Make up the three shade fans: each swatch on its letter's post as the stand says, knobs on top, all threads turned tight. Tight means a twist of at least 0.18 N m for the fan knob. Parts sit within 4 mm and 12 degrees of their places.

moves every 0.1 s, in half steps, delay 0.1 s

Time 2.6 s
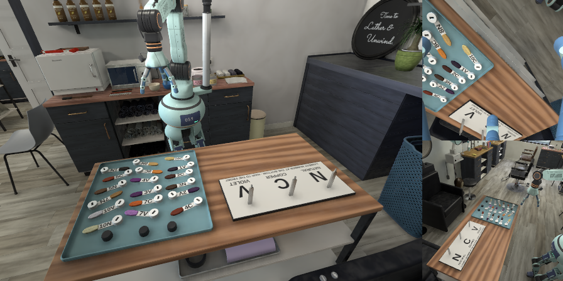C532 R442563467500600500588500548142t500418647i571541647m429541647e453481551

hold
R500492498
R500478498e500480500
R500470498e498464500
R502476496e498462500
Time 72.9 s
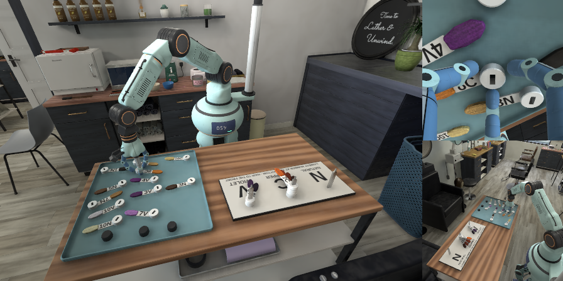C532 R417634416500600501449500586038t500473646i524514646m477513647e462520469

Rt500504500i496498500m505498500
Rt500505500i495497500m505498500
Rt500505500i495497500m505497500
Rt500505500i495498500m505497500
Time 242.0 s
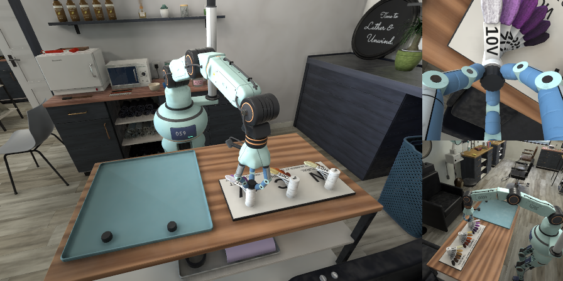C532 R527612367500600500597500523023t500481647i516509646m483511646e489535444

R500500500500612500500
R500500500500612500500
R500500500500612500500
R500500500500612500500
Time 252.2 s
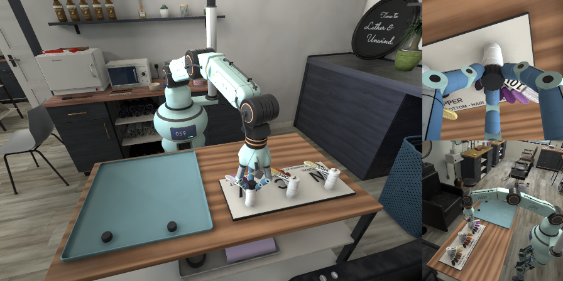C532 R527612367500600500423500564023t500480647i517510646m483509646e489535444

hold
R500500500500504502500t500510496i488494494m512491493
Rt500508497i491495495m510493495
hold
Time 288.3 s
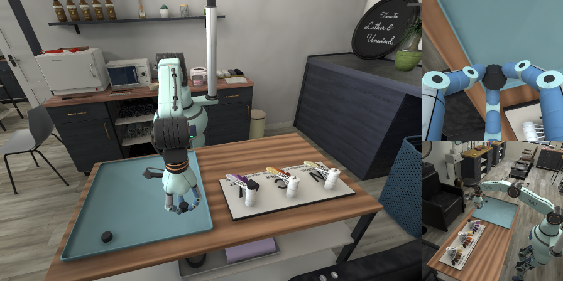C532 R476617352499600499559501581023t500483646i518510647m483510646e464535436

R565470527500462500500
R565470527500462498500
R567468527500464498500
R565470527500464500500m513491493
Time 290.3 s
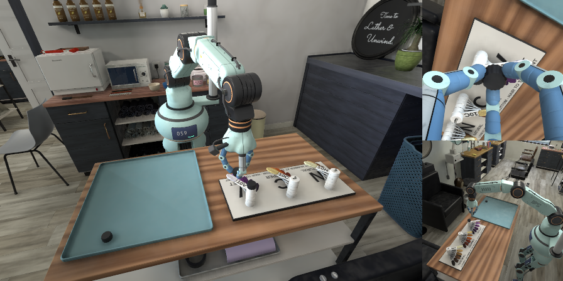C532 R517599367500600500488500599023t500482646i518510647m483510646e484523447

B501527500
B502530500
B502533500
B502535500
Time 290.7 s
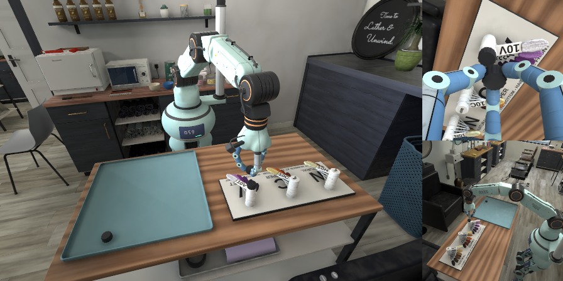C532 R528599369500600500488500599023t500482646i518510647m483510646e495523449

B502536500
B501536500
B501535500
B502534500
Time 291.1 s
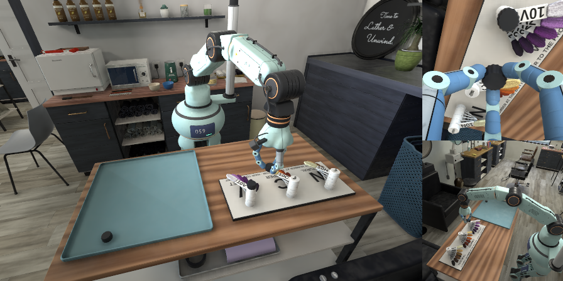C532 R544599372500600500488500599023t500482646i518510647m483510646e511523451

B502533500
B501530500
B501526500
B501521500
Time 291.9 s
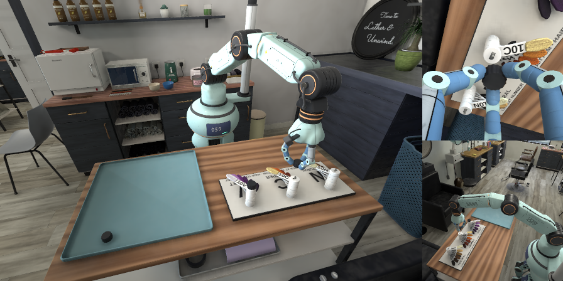C532 R565599375500600500488500599023t500482646i518510647m483510646e533523455

hold
hold
hold
hold
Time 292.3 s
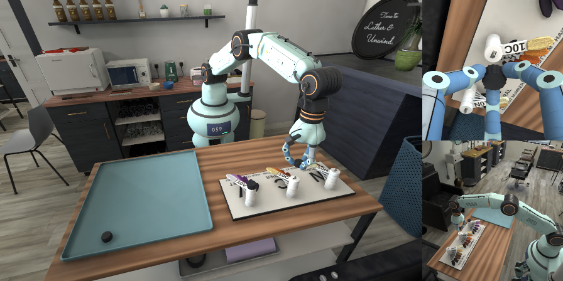C532 R566599375500600500488500599023t500482646i518510647m483510646e533523455

hold
hold
R496520498500494500500
R494538495500488500500
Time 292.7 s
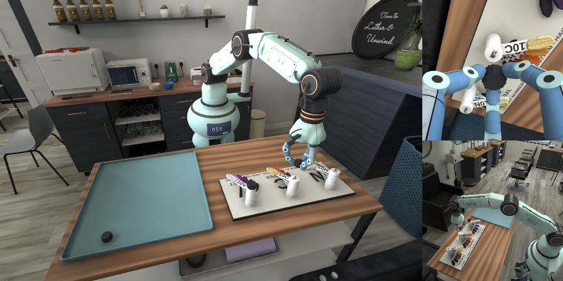C532 R566599375500600500488500599023t500482646i518510647m483510646e533523455

R496542496
R498538498
R500530500
R500520500
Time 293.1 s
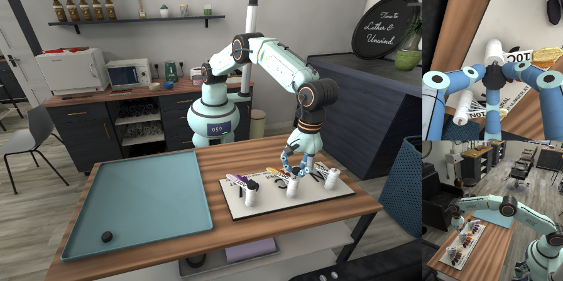C532 R565607375500600500483500599023t500482646i518510647m483510646e533526453

R500514500
R500512500
R500510500
R500508500500506500500
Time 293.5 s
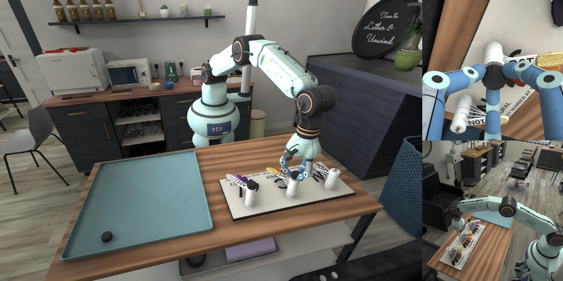C532 R565611375500600500483500599023t500482646i518510647m483510646e533527453

R498504500500544500500
R498504500500588500500t500512494i484492491m514489492
R498504500500608500500t500514493i482491490m516488491
R498504500500610500500t500515493i480490489m518487490
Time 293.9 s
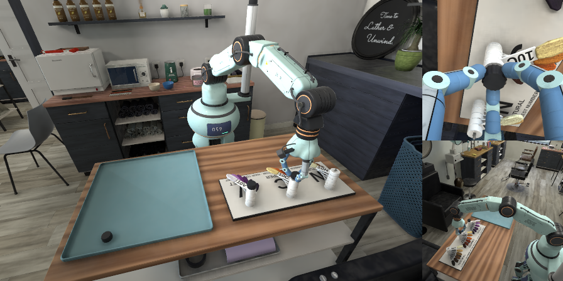C532 R565611375500600500516500599023t500483646i518510646m483510646e533527453

R498504500500610498500
R498504500500612498500
R498504500502614500500i481489490
R500504500502612500500
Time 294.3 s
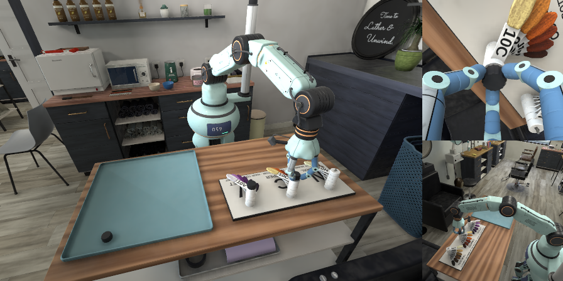C532 R565611375500600499584500555022t500483646i518511646m483510646e533526453

R500504500500614500500
R500504502500612500500
R500504502500612498500
R500504502500614498500
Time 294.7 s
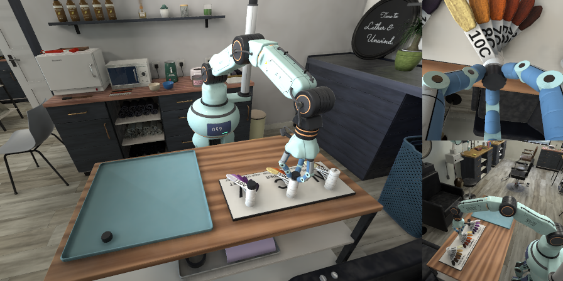C532 R565611375500600499597500476022t500483646i518510646m483510646e533526453

R500504500500612498500
R500504500502614500500
R500504500502612500500
R502504500500614500500
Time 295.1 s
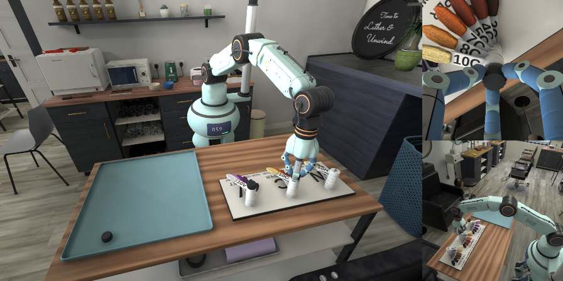C532 R565611375500600500547500412022t500483646i518510646m483510646e533526453

R502504500500612498500
R502504500500612498500
R502504500500614500500
R502504500500610500500
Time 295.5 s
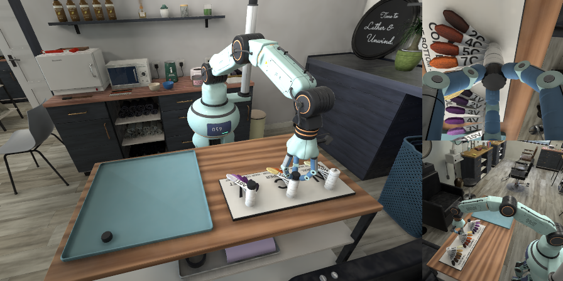C532 R565611376500600500465500406022t500483646i518510646m483510646e533526453

R502504498500612498500
R502504498500614498500
R500504498500614500500m519489490
R500504498500612500500
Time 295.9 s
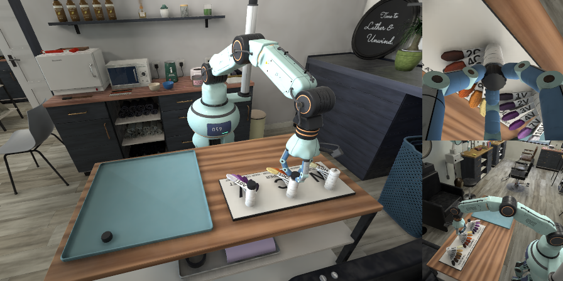C532 R565611375500600500407500462022t500483646i518510646m483509646e533526453

R500504498500612500500
R500504498500614500500
R500504498500614500500
R500504498500606498500
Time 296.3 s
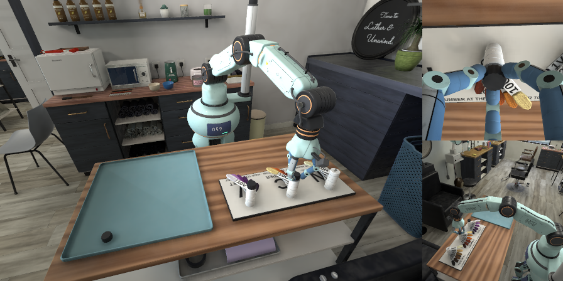C532 R565611375500600499410500543022t500483646i518510646m483510646e534527453

R500504498500564500500
R500504500500524500500
R500504500
hold
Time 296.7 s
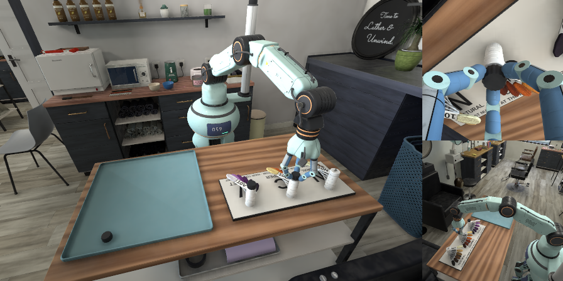C532 R565612375500600499442501581022t500483646i518510646m484510646e534527453

Rt500511495i485492493m514490493
Rt500504499i495497498m505497498
Rt500499500i501500500m499501500
Rt500497500i503502500m497502500
Rt500495500i504502500m496502500
Rt500492500i505503500m495502500
Rt500494500i503502500
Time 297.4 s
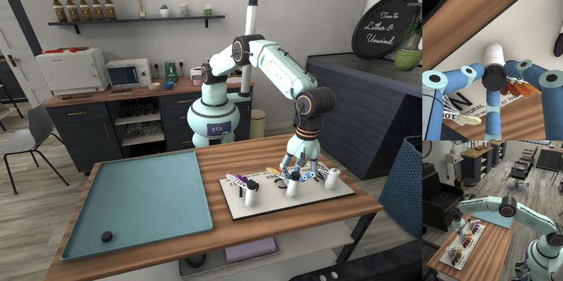C532 R565612375500600499442501581029t500479647i521512646m481512647e534527453

Ri500501500
R500500500500492500500i499500500m499500500
R500500500500454500500
R500500500500414500500
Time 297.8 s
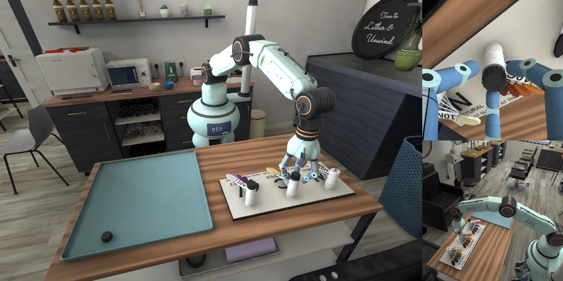C532 R565612375500600499440501580037t500474647i523513646m477513647e534527453

R500498500500394502500
R500500500500390502500
R500500500500388500500
R498500500500390500500
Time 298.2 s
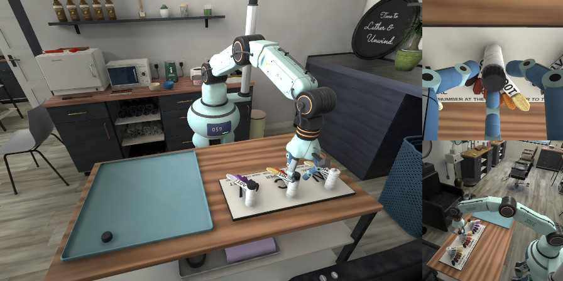C532 R565612375500600499402500520037t500474647i523513646m477513647e534527453

R498500500500388500500
R500500500500390500500
R500500500500388502500
R500498500500390502500
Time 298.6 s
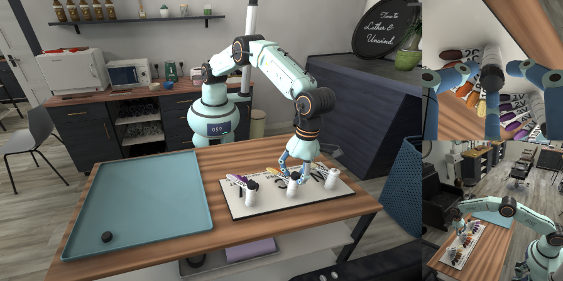C532 R565612375500600500420500441037t500474647i523513646m477513647e533527453

R500500500500390500500
R500500500500390500500
R500500500500390500500
R500500502500388500500
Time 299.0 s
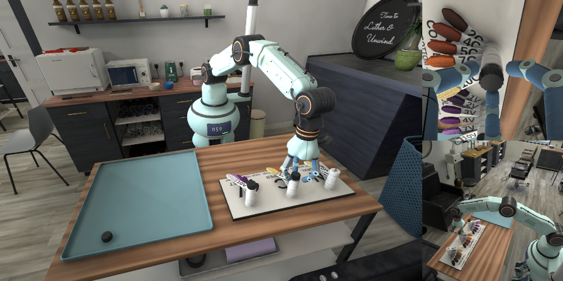C532 R565612375500600499489499401037t500474647i523513646m477513647e533527453

R500500502500390502500
R500498500500388502500
R500500500500388500500
R498500500500388500500
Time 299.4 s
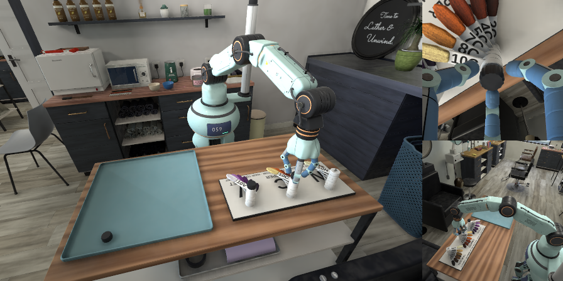C532 R565611375500600500566500425037t500474647i523513646m477513647e534527453

R498500500500388502500
R500500500500388502500
R502500500500390500500
R500500500500388500500
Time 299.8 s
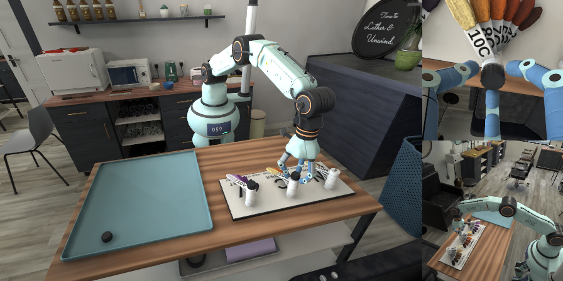C532 R565612375500600500600500499037t500474647i523513646m477513647e533527453

R498498500500388500500
R500498500500390500500
R500500500500388500500
R500502500500388502500
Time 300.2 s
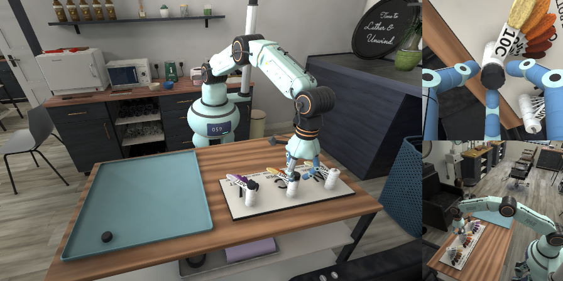C532 R565611375500600500568500573037t500474647i523513646m477513647e533527453

R500500500498388502500
R500500500498398500500
R500498500500434500500
hold
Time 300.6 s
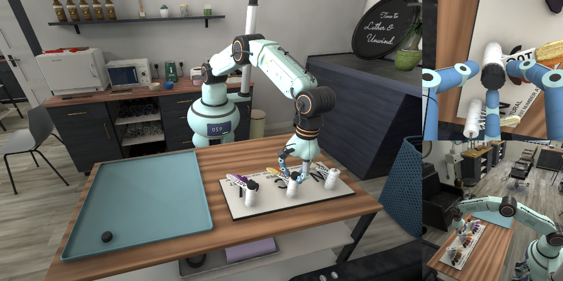C532 R565611375500600499493501600037t500474647i523513646m477513647e533526453

R500500500
hold
Rt500505500i496498500m505497500
hold
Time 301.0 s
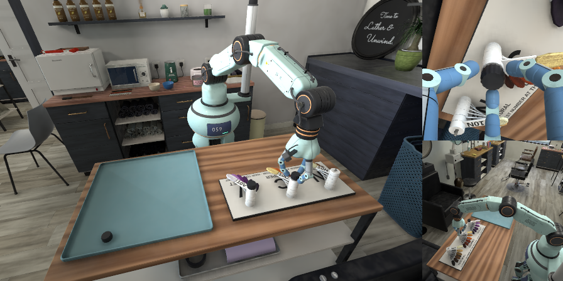C532 R565611375500600500483500599037t500474647i523513646m477513647e533527453

Rt500505500i496498500
Rt500505500i496497500m505497500
Rt500505500i496497500m505497500
Rt500501500i498499500m501500500
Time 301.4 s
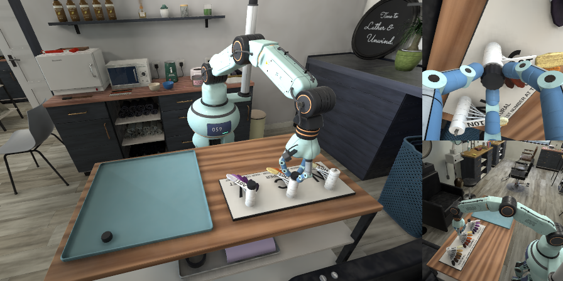C532 R565611375500600500484500599026t500480647i518511647m482510647e533527453

Rt500504497i494497497m507496496
Rt500509495i489494494m512493493
R500502500500506500500t500513494i485491492m517490491
R500500500500546500500t500512495
R500500500500588500500t500508497i491495495m511494494
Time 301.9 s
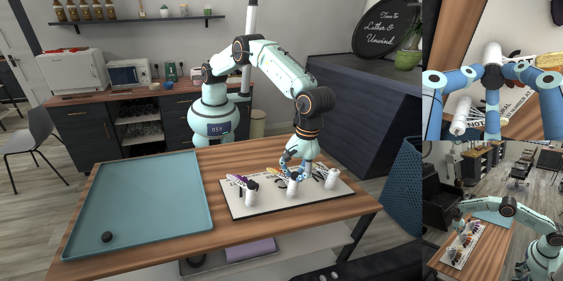C532 R565611375500600500485500599023t500481646i517510646m483510647e533527453

R498500500500606498500i489495495
R498500500500610498500t500510496i488494494m512492493
R498500500500612500500t500511495i486493493m514491492
R500500500500614500500i485492493m515490492
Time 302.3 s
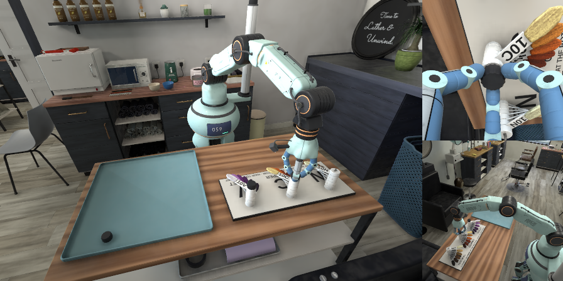C532 R565611375500600500554500584023t500481646i517510646m483510646e533526453

R500500502500612500500
R500498502500612500500
R500498500500610498500
R500500500500610498500
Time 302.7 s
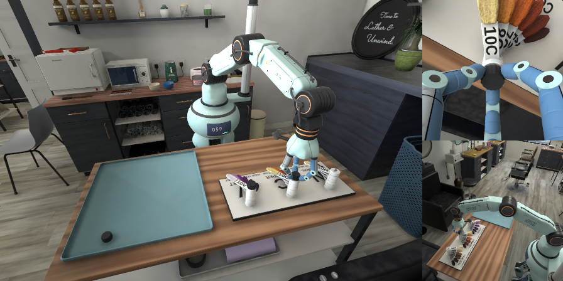C532 R565611375500600499599501515023t500481646i517510646m483510646e533526453

R500500502500610498500
R500500502500610500500
R500500500502612500500
R500500500500612498500
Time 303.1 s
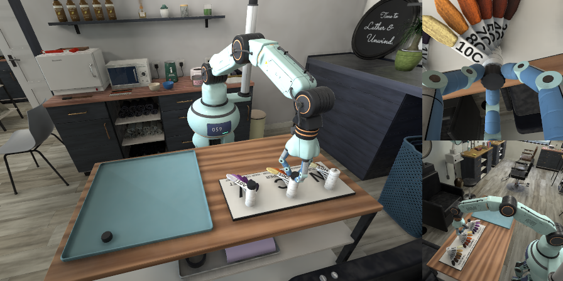C532 R565611375500600499578500437023t500481646i517510646m483510646e533526453

R500500500500614498500
R500498502500610500500
R500500500500610500500
R500500500500612500500
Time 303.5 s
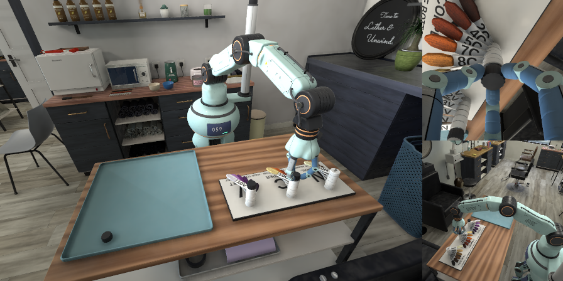C532 R565611375500600500506500400023t500481646i517510646m483510646e533526453

R500498500500612498500
R500500500500610498500i485493492m514490492
R500500500500610500500
R500500500500610500500
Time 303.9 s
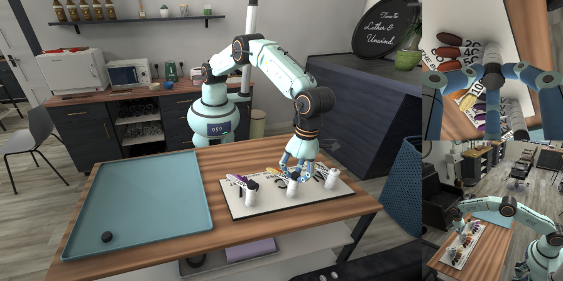C532 R565612375500600500430500429023t500481646i517510646m483510646e533526453

R500500500500612500500
R500498500500612500500
R500500500500612500500
R500500500500612500500
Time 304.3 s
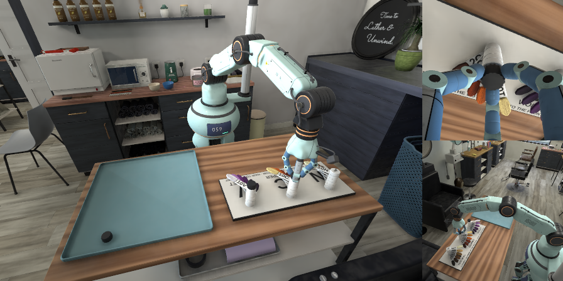C532 R565612375500600500400500504023t500481646i517510646m483509646e533527453

R500498500500612500500
R500500500500602500500
R500500500500566500500
hold
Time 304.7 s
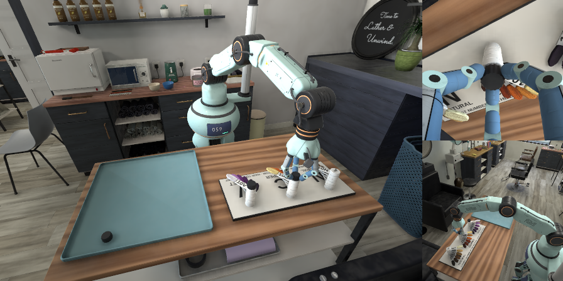C532 R565612375500600500434500575023t500481646i517510646m483509646e533527453

Rt500509496i487495494m512491494
R500498500500500500500t500507497i490496495m510493495
hold
Rt500506498i492496496m508495496
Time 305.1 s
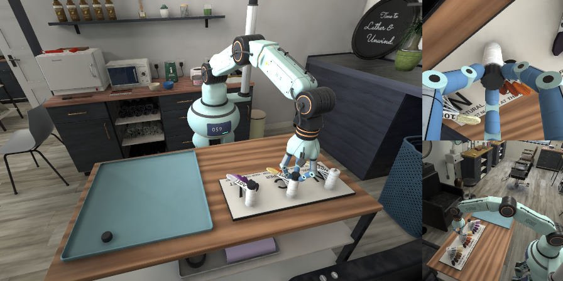C532 R565612375500600500443500582023t500481646i517510646m483509647e533527453

Rt500502499i497499499m503498499
R500500500t500499500i501500500m499500500
Rt500497500i502501500m497501500
Rt500495500i504502500m496502500
hold
Rm497502500
hold
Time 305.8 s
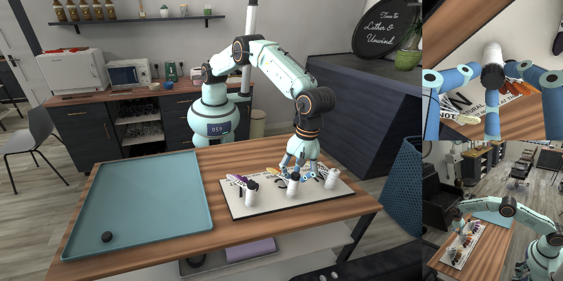C532 R565612375500600500443500582032t500476646i521512646m479511647e533527453

R500500500500492500500t500499500i501501500
R500500500500454500500
R500500500500412500500m500501500
R500500500500394500500
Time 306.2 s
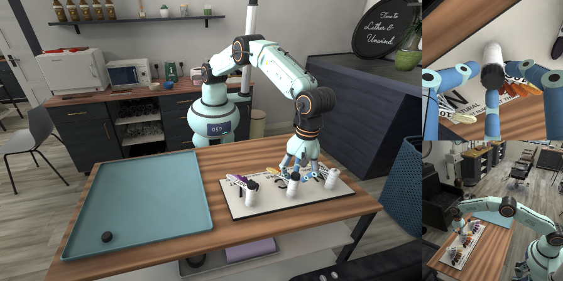C532 R565612375500600500431500573036t500474646i522513646m477512647e533527453

R500500500500388500500
R500500500500390500500
R500500500500390500500
R500500500500390500500
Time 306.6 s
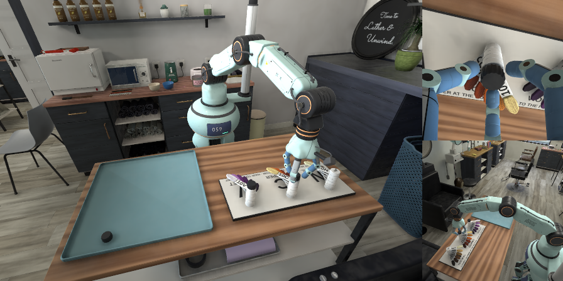C532 R565612375500600500400500499036t500474646i522513646m477513647e533527453

R500500500500390500500
R500500500500388500500
R500500500500388500500
R498500500500388500500
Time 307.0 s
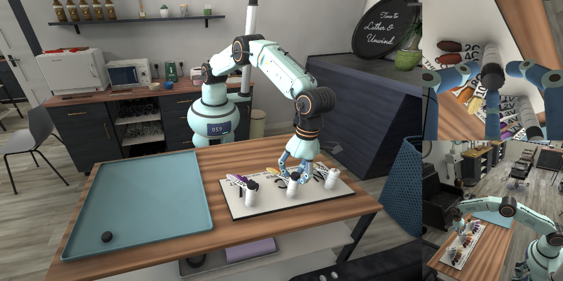C532 R565612375500600500433500426036t500474646i522513646m477513647e533527453

R498500500500388500500
R500500500500388500500
R500500500500390500500
R500500500500388502500
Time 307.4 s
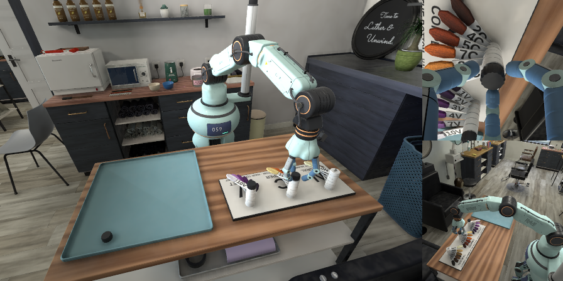C532 R565612375500600500509500400036t500474646i522513646m477513647e533527453

R500500500500388502500
R502500500500388500500
R500500500500388500500
R500500500500388500500
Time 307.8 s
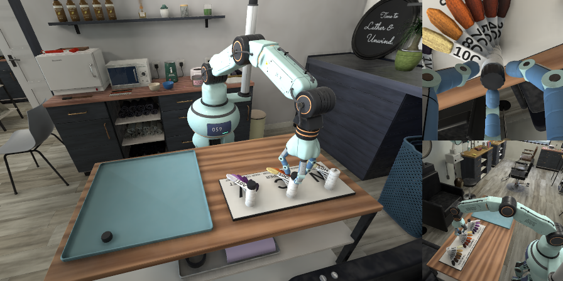C532 R565612375500600500580500440036t500474646i522513646m477513647e533527453

R500500500500388500500
R500500500500390500500
R500500500500390500500
R500500500500388500500
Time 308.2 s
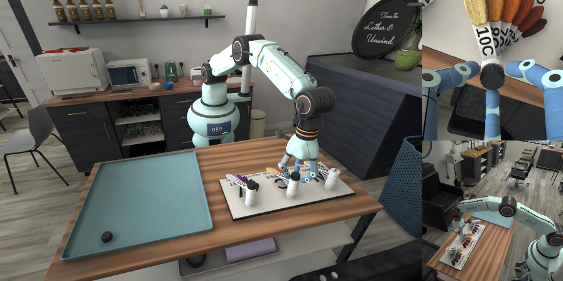C532 R565612375500600500598500520036t500474646i522513646m477513647e533527453

R500500500498388502500
R500500500498390502500
R500500502500388500500
R500500502500388500500
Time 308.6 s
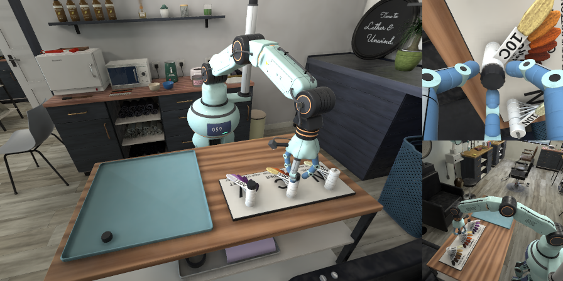C532 R565612375500600499552501586036t500474646i522513646m477513647e533526453

R500500500500396500500
R500500500500436500500
R500500500500476500500
hold
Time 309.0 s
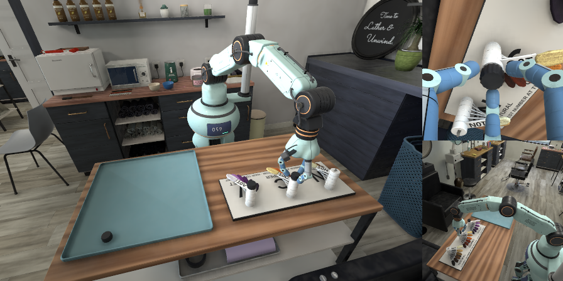C532 R565612375500600500484500599036t500474646i522513646m477513647e533526453

hold
Rt500505500i496497500m505497500
hold
Rm505497500
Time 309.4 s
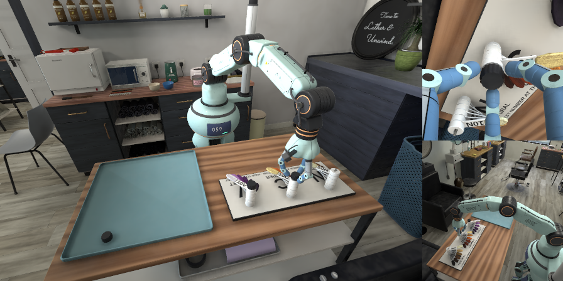C532 R565612375500600500483500599032t500476646i521512646m479512647e533526453

Rt500505500i496498500m505497499
Rt500499500i496498500m505497500
Rt500501499i499499499m502499499
Rt500505498i494496497m507496497
Rt500511496i489494494m512493493
R500502498500508500500t500510496i490494495m511494494
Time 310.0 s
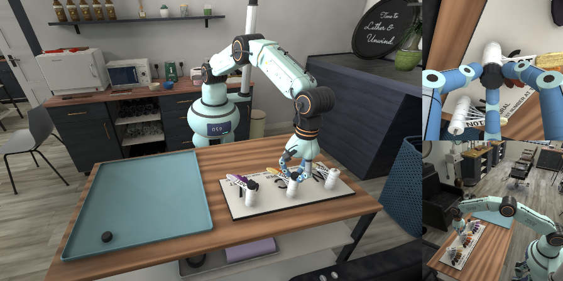C532 R565612375500600500483500599025t500479646i518510646m483510647e533526453

R500500500500546500500
R500500500500588500500t500508497i490494495m511493495
R500500500500608500500i488494494m511492494
R500500500500610500500t500510496i487494494m512491493
